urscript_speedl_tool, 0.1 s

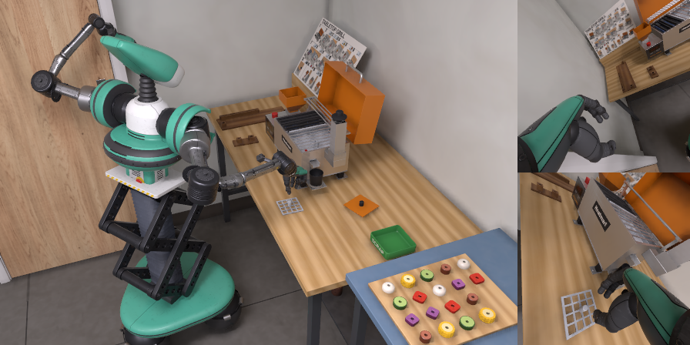R 85 1173 1531, 0 100 1, 48 0 88, 29, tips 15 25 124, 24 68 125, 6 69 126, -10 41 66, -21 39 59. L -600 847 2070, 0 100 0, -82 0 -58, 41, tips 15 -19 124, 24 -74 126, 7 -75 125, -10 -40 66, -22 -39 60. Base. Camera 1265, -2 58 81, 100 4 0

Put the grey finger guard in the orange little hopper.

speedl(in_tool([0.006, 0.004, 0.023, 0.00, 0.00, 0.00]), a=5) # right
rq_move(178) # right
set_thumb([0.000, 0.000, 0.000]) # right
set_index([0.000, 0.000, 0.000]) # right
set_middle([0.000, 0.000, 0.000]) # right
set_ring([0.000, 0.000, 0.000]) # right
set_little([0.000, 0.000, 0.000]) # right
speedl(in_tool([0.000, 0.000, 0.000, 0.00, 0.00, 0.00]), a=5) # left
rq_move(147) # left
set_thumb([0.000, 0.000, 0.000]) # left
set_index([0.000, 0.000, 0.000]) # left
set_middle([0.000, 0.000, 0.000]) # left
set_ring([0.000, 0.000, 0.000]) # left
set_little([0.000, 0.000, 0.000]) # left
set_base([0.000, 0.000, 0.00])
